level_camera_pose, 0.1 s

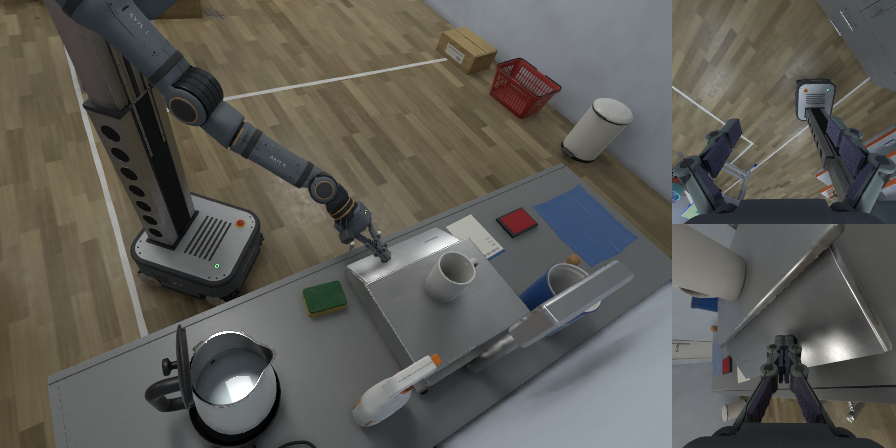R 220 786 488, 73 56 -39, -65 75 -15, 0. L 54 400 1142, 0 100 0, -28 0 -96, 106. Camera 1685, 10 81 58, 99 -13 0
R555697372573556461435575485000 L514600535500600500472500404106

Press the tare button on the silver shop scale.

R555695373573557462435574486000
